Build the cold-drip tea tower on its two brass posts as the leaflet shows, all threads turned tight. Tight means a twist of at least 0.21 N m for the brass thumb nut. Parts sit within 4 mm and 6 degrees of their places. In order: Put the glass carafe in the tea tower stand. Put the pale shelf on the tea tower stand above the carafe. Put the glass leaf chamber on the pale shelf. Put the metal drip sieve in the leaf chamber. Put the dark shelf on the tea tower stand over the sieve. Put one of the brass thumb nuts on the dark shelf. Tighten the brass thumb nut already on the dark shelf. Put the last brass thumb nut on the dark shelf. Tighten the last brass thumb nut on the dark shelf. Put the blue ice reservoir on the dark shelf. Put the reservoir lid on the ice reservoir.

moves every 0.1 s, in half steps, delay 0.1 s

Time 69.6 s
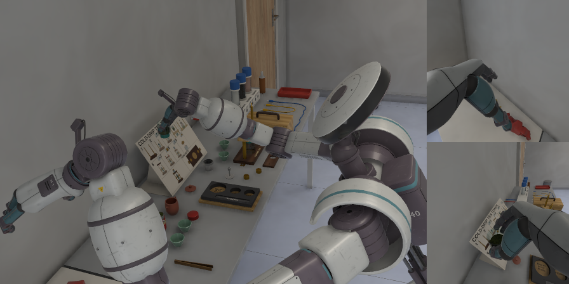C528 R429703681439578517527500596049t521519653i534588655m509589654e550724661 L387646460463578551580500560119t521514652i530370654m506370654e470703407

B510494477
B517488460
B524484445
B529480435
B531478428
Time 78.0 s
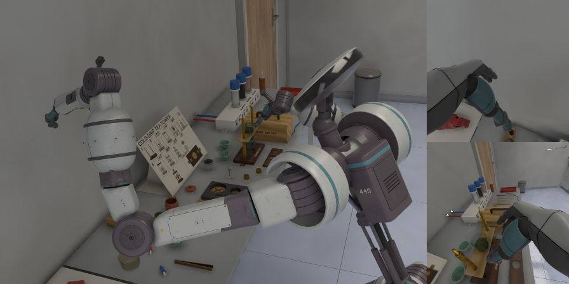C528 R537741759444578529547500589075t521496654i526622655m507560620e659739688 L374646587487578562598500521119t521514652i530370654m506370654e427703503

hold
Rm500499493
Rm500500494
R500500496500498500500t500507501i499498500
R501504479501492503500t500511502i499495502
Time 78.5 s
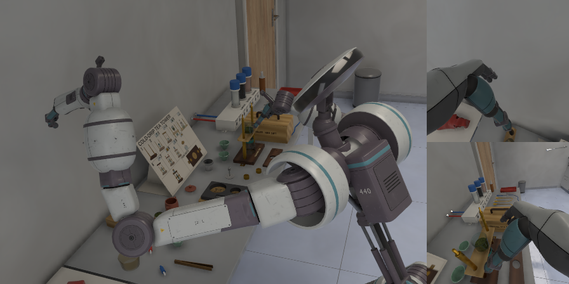C528 R537741759444578529546500589085t521487652i522629653m508554594e659739688 L374646587487578562598500521119t521514652i530370654m506370654e427703503

R503514457500484504500t500513501i500492501
R503528433500476504500t500512500i500490501
R499538418502474505500t500511500i500490501
R494548411502476505500t500510500i500490500e556498471
R487554414500480504500t500511500i500490500e542502476
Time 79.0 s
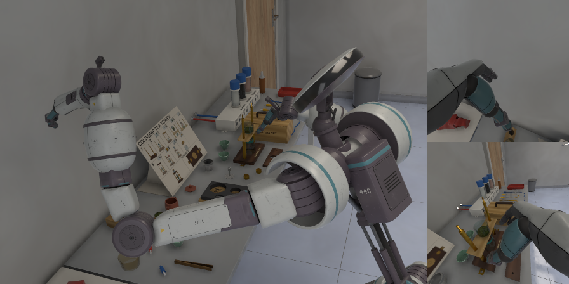C528 R537747744438576521531500595059t521505653i521616655m508554593e672738682 L374646587487578562598500521119t521514652i530370654m506370654e427703503

R484556417501482503500t500511500i500489500
R476560420500482504500t500511500i500489500
R465558424500480504500t500510500i500489500
R453556436498478504500t500509500i500489500e492532483
R436546452500474504500t500508500i501489500e475532492
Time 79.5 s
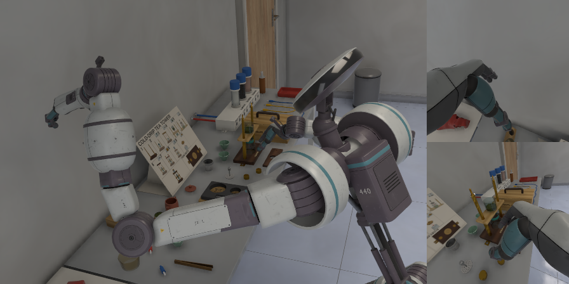C528 R530762723433573511515500599035t521521653i521599655m508554593e675744677 L374646587487578562598500521119t521514652i530370654m506370654e426703503

R428538470499474506500t500508500i501489500e466532497
R434526486500478504500t500500499i500497500e463526503
R452512499500486504500t500498500
R475504501499492502500t500499500i500498500
Rt500503500i500495500
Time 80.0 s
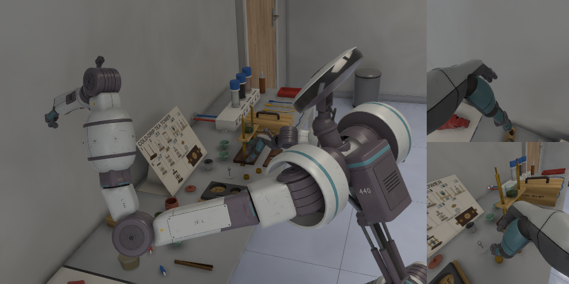C528 R515769717430571498498500600026t521526653i522590655m508554593e667750677 L373646587487578562598500521119t521514652i530370654m506370654e427703503

Rt500504500
Ri500498500
Rt500509498i501492498m500500498
Rt500501500i500499500m500500501
R495502502t500501500i500498500m500500501
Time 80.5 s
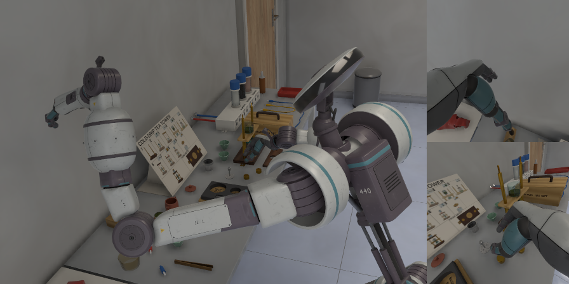C528 R515769717430571497497500600015t522532652i523583654m508554592e668750677 L374646587487578562598500521119t521514652i530370654m506370654e427703503

R479512501t500504499i500495499m500500498
R457522502t500499500i500502500m500501500
R436536500t500498501
R424542502502502501500e424548493
R431542501m500500501e433542492
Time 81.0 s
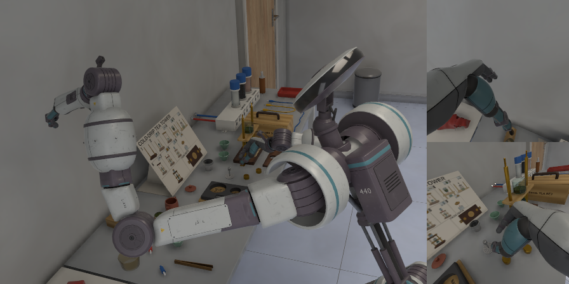C528 R505774718430571497497501600018t521531653i523584654m508555592e655758676 L374646587487578562598500521119t521514652i530370654m506370654e427703503

R447536499
R465534499
R478526500
R488516501500500500500
hold
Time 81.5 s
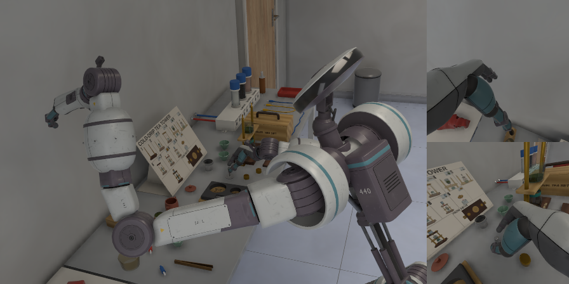C528 R495783718430571498497500600019t521530653i523585654m508555593e647764674 L374646587487578562598500521119t521514652i530370654m506370654e427703503

hold
hold
Rt500504500i500499500
Rt500506500i500497501
Rt500506500
Rt500505500i500496500
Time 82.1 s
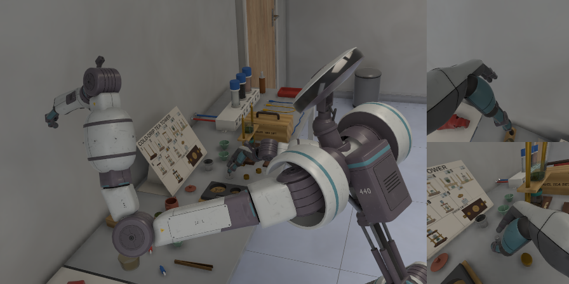C528 R494783718430571498497500600013t521535653i523583655m508555593e646764674 L374646587487578562598500521119t521514652i530370654m506370654e427703503

Rt500505500i501493500
Rt500505500i501493500
Rt500505500i501494500
Rt500505500i501493500
Rt500505500i501494500
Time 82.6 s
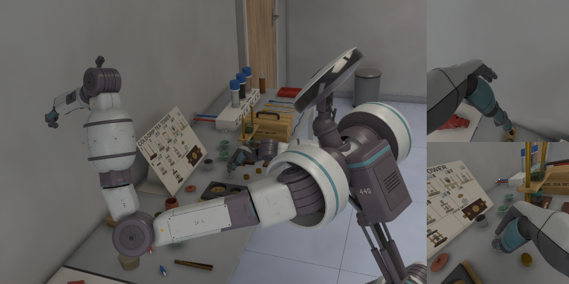C528 R494783718430571498497500600002t522542654i524575655m508555593e646764674 L374646587487578562598500521119t521514652i530370654m506370654e427703503

Rt499505500i500494500
Rt500504498i500495498m500500499
Rt501509496i501490496m500500496
Rt502515494i503486494
Rm500500496
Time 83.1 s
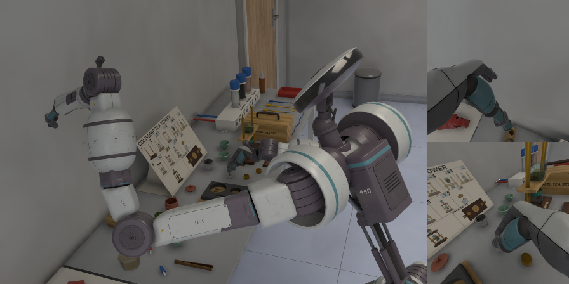C528 R494783718430571498497500600000t521543653i524572655m508555590e646764674 L374646587487578562598500521119t521514652i530370654m506370654e427703503

Rm500500496
R500498500t502514496m500500496
R500492500m500500496
R500478500
R504458502500502500500m500500496
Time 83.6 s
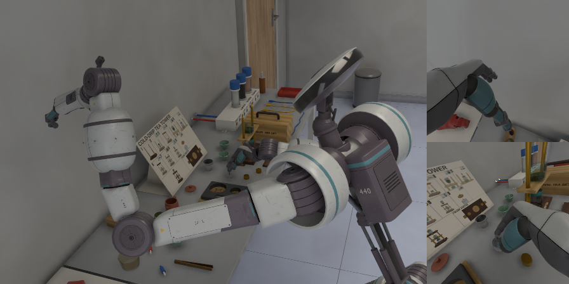C528 R494781718430571498497500600000t521544653i525572655m508555584e646764675 L374646587487578562598500521119t521514652i530370654m506370654e427703503

R514432504500508500500e499482517
R526414510500514500500m501500496e501476521
R541408517500520500500e506474520
R552410525500522500500m500501497e510472520
R561414531500522500500e519468520
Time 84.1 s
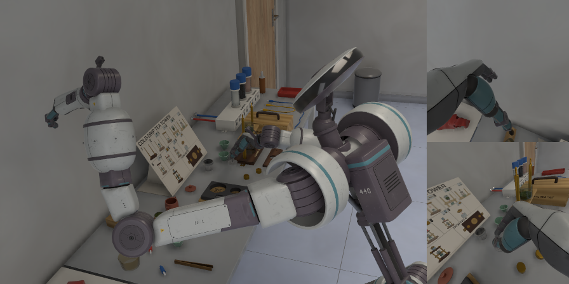C528 R502761721429570507510500599000t521544653i525572655m509555579e648758679 L374646587487578562598500521119t521514652i530370654m506370654e427703503

R565420535501518498500
R569424541501516498500
R572428545498516499500
R573432548498516499500e541456517
R573438552501516498500e541452517
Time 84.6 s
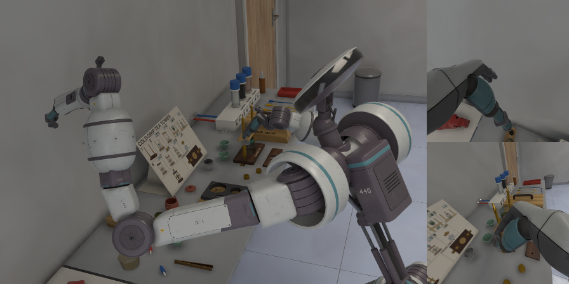C528 R520742732431571517525500597000t521544653i525572655m509556578e656749683 L374646587487578562598500521119t521514652i530370654m506370654e427703503

R570446562501518498500e535456514
R563458572500520500500e526466510
R555472584500522500500e514476509
R544486585501522498500e500486509
R529498574501518498500e490494506
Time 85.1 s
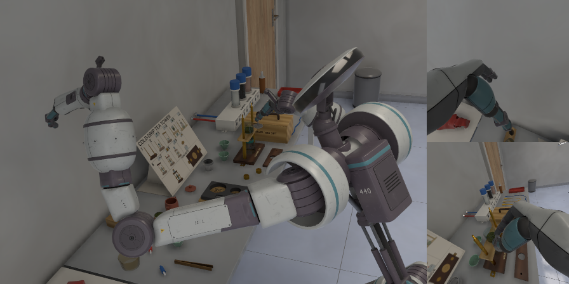C528 R535732751436571529541500591000t521544653i525572655m509556578e662741686 L374646587487578562598500521119t521514652i530370654m506370654e427703503

R515504553500514500500e487500505
R507504528
R501502507t503513496
hold
hold
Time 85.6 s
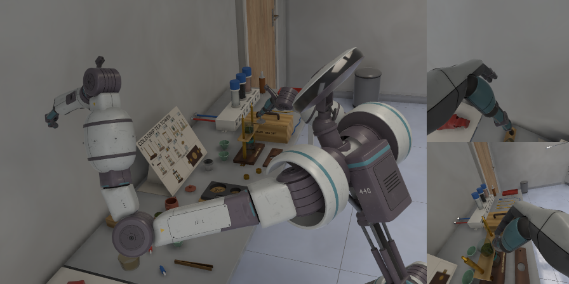C528 R537733759438571533547500588000t522544653i525572655m509556578e660740687 L374646587487578562598500521119t521514652i530370654m506370654e427703503

hold
R480502508
R460504519
R443506526
R438506528e431512514
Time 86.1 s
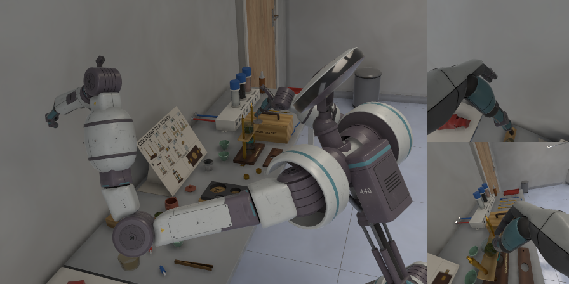C528 R531733762438571533547500588000t522544653i525572655m509556578e653743688 L374646587487578562598500521119t521514652i530370654m506370654e427703503

R443508526e439510511
R457512521502502501500e453508506
R475520510
R490526502
R501536503
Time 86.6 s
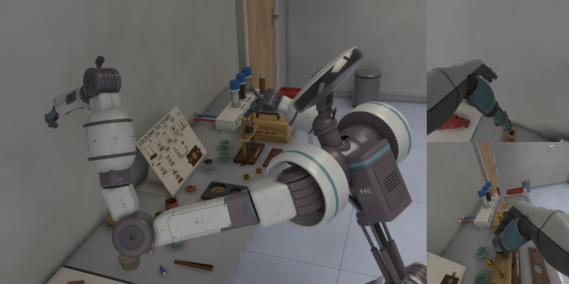C528 R521737766438571533547500588000t522544653i525572655m509556578e643745689 L374646587487578562598500521119t521514652i530370654m506370654e427703503

R501540503
R499534502
R500526500
R500514500
Rt504514496i501487496
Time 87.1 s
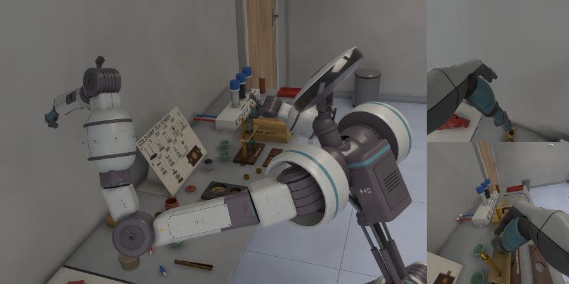C528 R521745766438571533547500588000t522544653i525572655m509556578e644748687 L374646587487578562598500521119t521514652i530370654m506370654e427703503

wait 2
Rt502510497i501490497
Rt501503499i501496499
Rt500499500i501500500
Ri500501500
Rt500499500
Ri499501500
Rt500497500i500503500
Rt500493500i499507499m500498503
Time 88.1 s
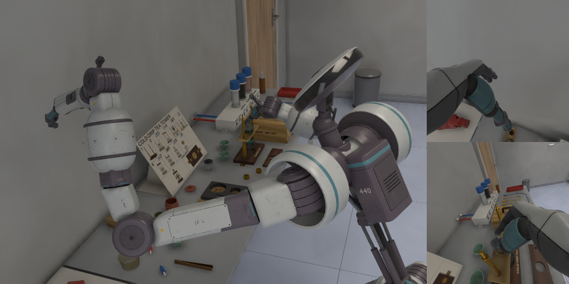C528 R521745766438571533547500588003t522542653i524574655m509556578e644749687 L374646587487578562598500521119t521514652i530370654m506370654e427703503

Rt499491500i499509499m500499505
Rt499494500i499506500m500499510
hold
Rt499498500m500500505
R503498499t500499500m500500503
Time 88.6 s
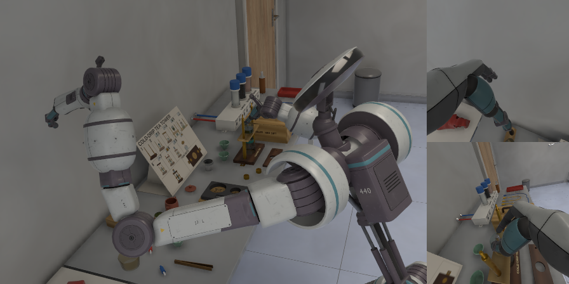C528 R521745766438571533547500588014t522534653i523583655m509554588e644749687 L374646587487578562598500521119t521514652i530370654m506370654e427703503

R514490493m500500503
R529482485e532484502
R544472477m500500503
R552466474
R550466473
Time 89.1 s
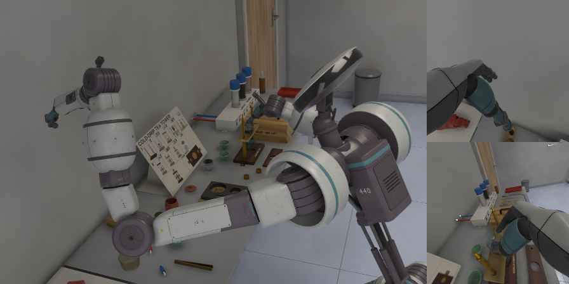C528 R528741763438571534547500588015t522533653i523583655m509554592e652745687 L374646587487578562598500521119t521514652i530370654m506370654e427703503

R542472476
R525484485
hold
hold
hold
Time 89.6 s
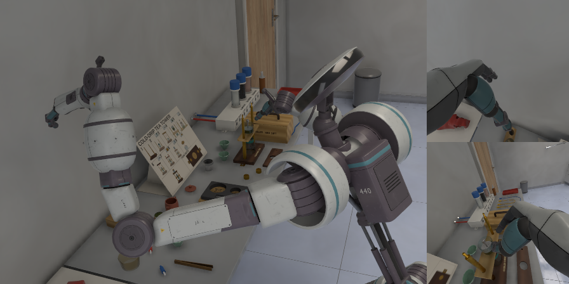C528 R535736759438571534547500588015t522533653i523583655m509554592e658743686 L374646587487578562598500521119t521514652i530370654m506370654e427703503

hold
Rt500495501i500507501m500500505
Rt499481503i501519503m499503524
Rt500467502i505534501m498527550
Rt500463499i509537498m499562555
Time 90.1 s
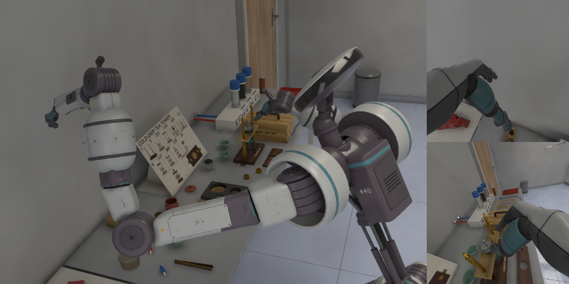C528 R535736759438571533547500588043t521516656i524602658m507557618e658743686 L374646587487578562598500521119t521514652i530370654m506370654e427703503

Rt501472497i507524497m501572536
Rt500483496i506514497m503552512
Rm502524500
hold
Rt500502501i501499500m500499500
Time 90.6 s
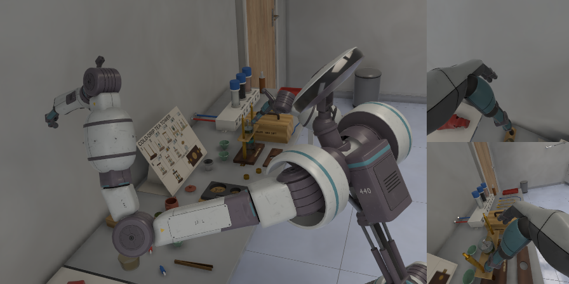C528 R535736759438571533547500588119t521487652i533629654m509629654e658743686 L374646587487578562598500521119t521514652i530370654m506370654e427703503

R503500504499494497500t500507501i500495500m500495500
R506502505498486495500t500511501i500492500m500491500e522478506
R509504509496478489500t500512501i500491500m500490500e534466507
R513508510495470487500t500511500i500490500m500489500
R514508513494464484500t500511500i500490500m500489500
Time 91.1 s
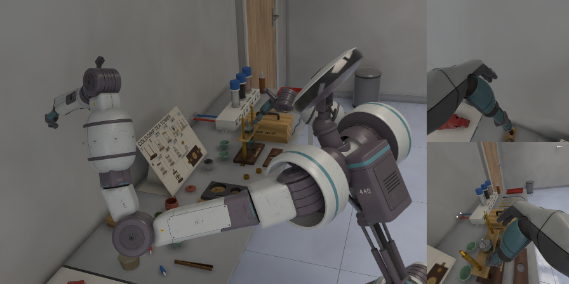C528 R536737760439575523534499594097t521501653i533617654m509618654e663737687 L374646587487578562598500521119t521514652i530370654m506370654e427703503

R516512512494462484500t500511500i500489500m500489500
R516514512496464485500t500511500i500489500m500489500
R517516510499464484500t500511500i500489500m500489500
R517518510499462484500t500509500i500494500m500489500
R519518511499462484500t500502500i500495500m500495500
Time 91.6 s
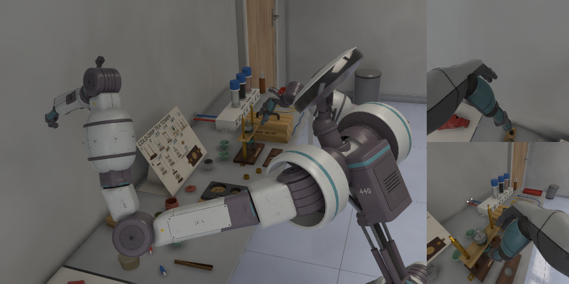C528 R541741762447584502503499600064t521517653i533601654m509601654e671728688 L374646587487578562598500521119t521514652i530370654m506370654e427703503

R520522509501464485500t500502500i500496500m500496500
R521524508501464483500t500499500i500499500m500499500
R522528506503464484500t500505499i500497500m500497499
R524530505505464485500t500501500i500498500m500499500
R527536504505464485500t500504500m500498500
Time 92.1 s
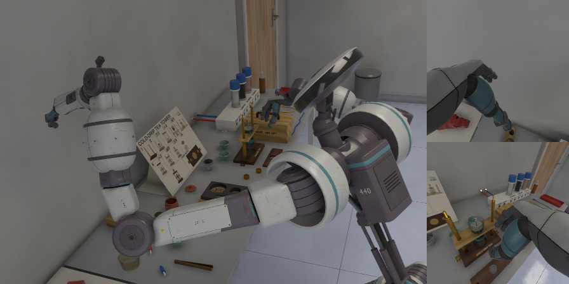C528 R546748763461591489471499596056t521520653i533597654m509597654e675723688 L374646587487578562598500521119t521514652i530370654m506370654e427703503

R527536504506464483500t500499500m500500501
R523536502508462484500
R519534502509462486500
R515534501509464486500
R512530499509464486500
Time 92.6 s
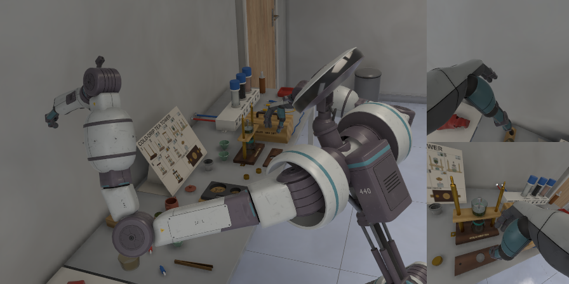C528 R553757764478596485441499581057t521519653i533597654m509597655e676721688 L374646587487578562598500521119t521514652i530370654m506370654e427703503

R509528500510464487500
R504526500512464488500
R503526499512464488500e491500505
R499526497514464489500
R499524497513464491500
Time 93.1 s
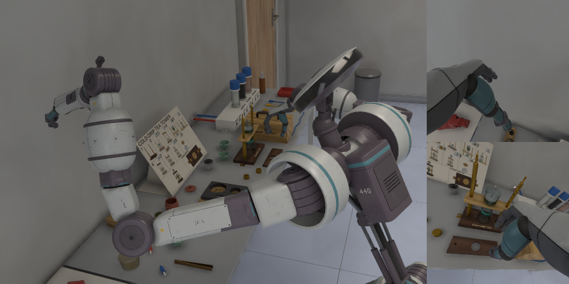C528 R555764763493599491418499558057t521519653i533597654m509597655e673722690 L374646587487578562598500521119t521514652i530370654m506370654e427703503

R495522496515464492500
R495516496512470493500
R496512498509478495500
R498508499505486498500
hold
